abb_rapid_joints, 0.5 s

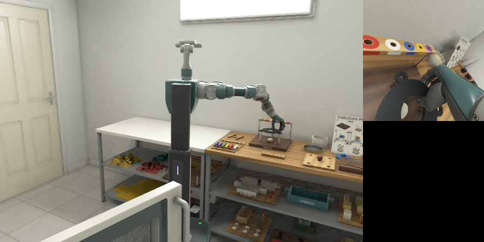R joints 89 70 -120 63 -119 47 -99, 526 -655 934, 0 -3 -100, 41 -91 3, 33, tips 15 21 125, 22 69 125, 4 70 125, -12 64 121, -28 66 109. Torso joints 785. Base. Camera -1766 -439 1523, 94 24 -23, 25 -97 1
MoveAbsJ [89.0,70.5,-120.2,62.8,-119.5,47.5,-99.2], vmax, fine, tool0;
g_MoveTo 33.4;
Set_thumb [14.9,21.4,124.5];
Set_index [21.8,69.3,125.4];
Set_middle [4.1,70.4,125.4];
Set_ring [-12.1,63.9,121.5];
Set_little [-27.6,66.1,109.1];
Set_torso [785.4];
Set_base [0.0,0.0,0.0];

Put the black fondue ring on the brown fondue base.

MoveAbsJ [87.8,69.3,-120.1,61.2,-118.3,47.7,-98.3], vmax, fine, tool0;
g_MoveTo 18.7;
Set_thumb [17.1,53.5,114.4];
Set_index [20.0,52.2,120.5];
Set_middle [4.6,60.4,122.4];
Set_ring [-12.4,61.3,120.0];
Set_little [-27.5,66.0,109.1];
